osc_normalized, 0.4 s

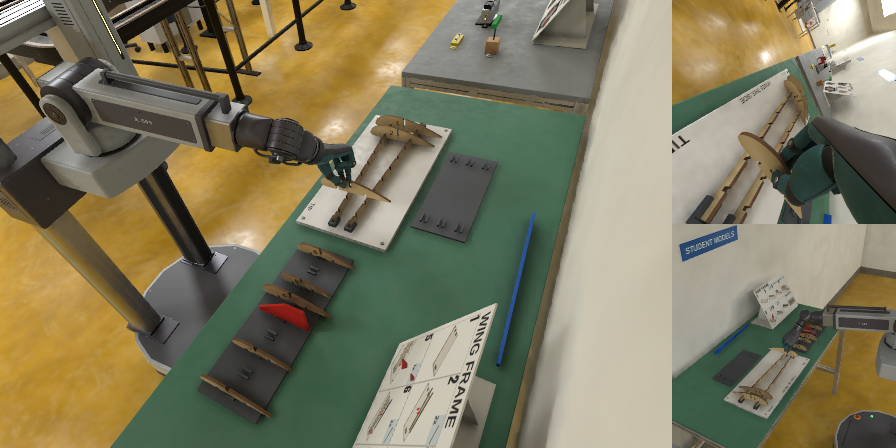R 635 150 94, 39 -4 -92, 4 100 -2, 1, tips 15 38 121, 23 54 121, 7 54 122, -8 28 64, -17 31 56. Base. Camera 1014 -538 794, -36 57 -74, 90 41 -12

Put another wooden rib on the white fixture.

[0.039, 0.601, -0.042, -0.001, 0.011, -0.004, 1.00, 0.000, 0.000, 0.000, 0.000, 0.000, 0.000, 0.000, 0.000, 0.000, 0.000, 0.000, 0.000, 0.000, 0.000, 0.000, 0.000, 0.000, 0.000]
